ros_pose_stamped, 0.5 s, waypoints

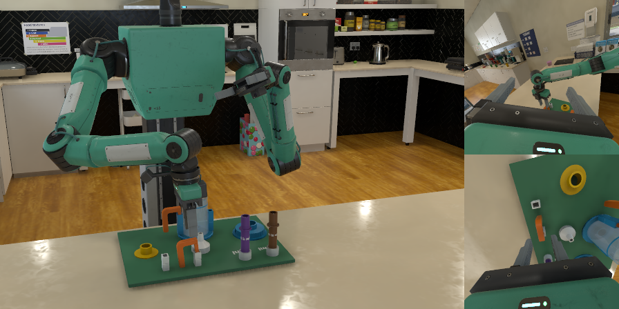R 676 -128 994, 2 6 -100, -100 8 -1, 40. L 488 59 1297, 52 -85 -7, -78 -45 -43, 110. Base. Camera 1792 -449 1515, -90 34 -28, 36 93 0
right_pose: {position: {x: 0.6761, y: -0.1276, z: 0.9936}, orientation: {x: -0.677, y: 0.735, z: 0.017, w: 0.029}}
right_gripper: {position: 0.0399}
left_pose: {position: {x: 0.4884, y: 0.0592, z: 1.2975}, orientation: {x: 0.544, y: -0.490, z: 0.654, w: 0.191}}
left_gripper: {position: 0.1100}
base: {forward: 0.0000, left: 0.0000, turn_left: 0.000}

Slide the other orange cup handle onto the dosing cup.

right_pose: {position: {x: 0.6782, y: -0.1260, z: 0.9608}, orientation: {x: -0.677, y: 0.735, z: 0.022, w: 0.029}}
left_pose: {position: {x: 0.4886, y: 0.0591, z: 1.2974}, orientation: {x: 0.544, y: -0.490, z: 0.654, w: 0.191}}
